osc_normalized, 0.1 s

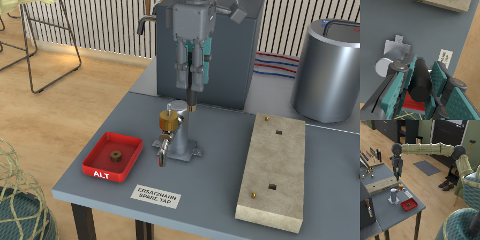R 766 -57 248, 2 0 -100, -14 -99 0, 23. Camera 858 -672 595, -15 80 -59, 98 20 3

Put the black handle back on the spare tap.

[-0.063, -0.004, 0.044, -0.003, 0.001, 0.292, 1.00]
